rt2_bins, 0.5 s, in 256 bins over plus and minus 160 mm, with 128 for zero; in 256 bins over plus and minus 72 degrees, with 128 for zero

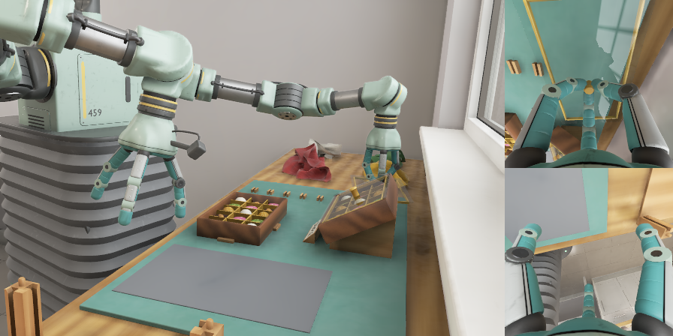R 459 -214 151, -8 -23 -97, -32 -92 24, 142, tips 0 -82 147, 71 41 147, -71 41 147. L 583 518 81, 0 0 -100, 57 82 0, 9, tips 0 13 146, 11 -6 146, -10 -6 146. Base. Camera 1035 -675 384, -58 78 -22, 80 60 4

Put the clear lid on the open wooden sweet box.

0 128 128 128 128 128 128 0 128 128 128 128 128 128 128 128 128 100 72 194 128 128 125 255 128 128 128 128 128 128 128 128 128 128 128 128
